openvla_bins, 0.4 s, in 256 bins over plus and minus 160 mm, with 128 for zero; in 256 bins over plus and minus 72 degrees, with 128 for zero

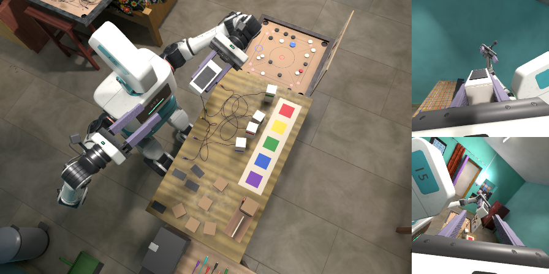R -174 -71 828, 67 -68 31, 67 37 -64, 83. L -15 -178 907, -64 76 -13, -76 -65 -6, 49. Base. Camera 1416, -7 -32 -95

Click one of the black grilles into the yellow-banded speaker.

122 106 64 132 137 122 165 124 113 78 124 120 122 77 128 128 128
